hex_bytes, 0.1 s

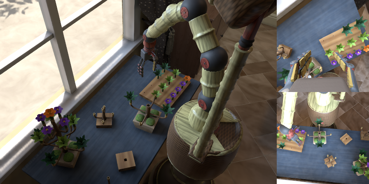R 90 1123 1176, 0 100 -2, 87 1 50, 89. Base. Camera 1390, 2 75 66, 100 -3 0

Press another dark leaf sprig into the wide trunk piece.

88C8DF87D7FF80F83153B800800800
